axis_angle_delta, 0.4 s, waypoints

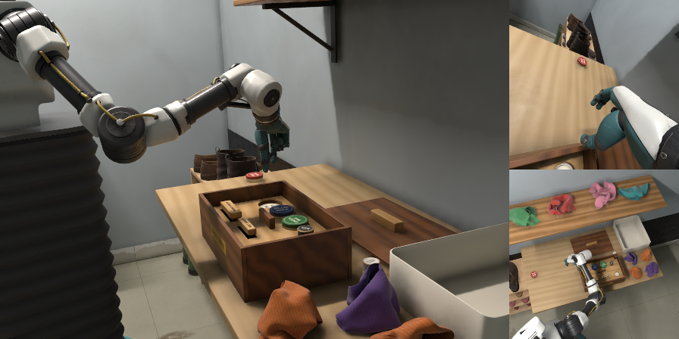R 494 -404 145, 1 0 -100, 68 74 0, 61, tips 15 9 124, 24 85 125, 7 85 125, -10 40 66, -21 39 59. Base. Camera -167 -1435 476, 50 82 -27, 85 -53 -6

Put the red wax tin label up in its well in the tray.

position: 6.1 13.4 0.0; rotation: 0.04 0.05 -1.00 6.8; gripper: 6.1; thumb: 0.0 0.0 0.0; index: 0.0 0.0 0.0; middle: 0.0 0.0 0.0; ring: 0.0 0.1 -0.1; little: 0.0 0.0 0.0
